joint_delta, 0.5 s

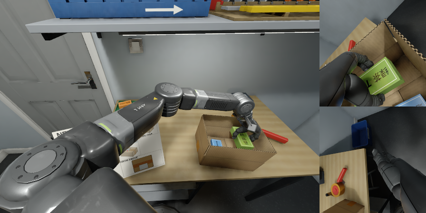R joints 31 61 14 76 79 -94 80, 480 -529 323, 42 82 -38, 42 -55 -72, 30, tips 55 104 74, 27 144 97, 4 153 102, -18 145 97, -40 122 85. L joints 82 4 -95 54 93 -49 -14, 571 -78 133, -4 8 -100, -48 87 9, 53, tips 17 -13 124, 24 -81 125, 6 -81 125, -10 -43 56, -22 -42 51. Torso joints 374. Base. Head 37 42. Camera 61 46 652, 59 44 -68, 60 -80 0

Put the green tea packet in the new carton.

R499500501501500501500499t500500500i500500500r500499500l500499501 L406458505397483556421486t500482497i499510499m500508498r500501500l501500501 B500500500 E499500
